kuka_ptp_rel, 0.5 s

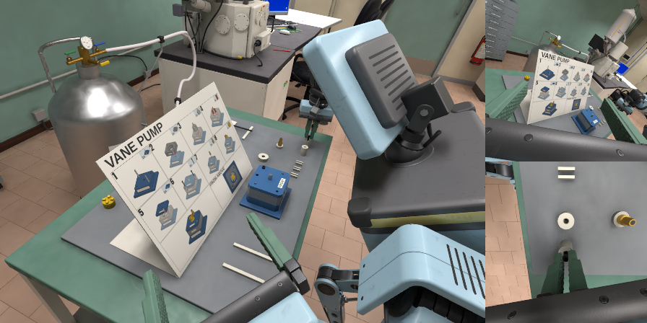R joints 140 76 -83 133 -72 103 -44, 364 -325 70, 0 0 -100, 97 23 0, 9. L joints 46 69 54 115 -60 78 9, 389 416 331, 71 -68 -16, -62 -72 32, 110. Torso joints 284. Base. Camera 312 562 588, 25 -74 -62, -92 -38 9

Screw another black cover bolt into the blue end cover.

R: PTP_REL {A1 3.07, A2 -2.09, A3 3.63, A4 -2.83, A5 4.99, A6 4.48, A7 0.50}
R: GRIP(0.4)
